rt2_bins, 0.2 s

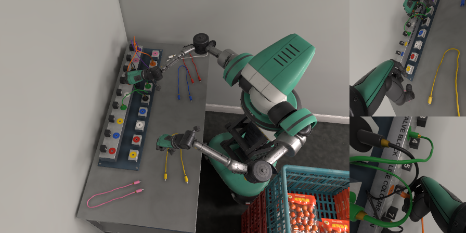R 564 -611 113, 11 -88 -46, 99 12 0, 1, tips 19 36 106, 18 58 108, 6 45 62, -10 43 55, -22 42 51. L 622 -49 176, 25 8 -96, -31 95 0, 11, tips 18 -28 106, 18 -65 108, 6 -44 74, -10 -40 66, -22 -39 60. Base. Camera 846 467 1412, -25 -45 -86, -86 51 -2

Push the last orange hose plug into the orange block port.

0 129 127 121 127 127 129 255 127 128 129 128 127 130 128 128 128 128 128 128 128 128 128 128 128 128 128 128 128 224 128 128 128 128 128 128 128 128 128 128 128 128 128 128 128 128 128 128
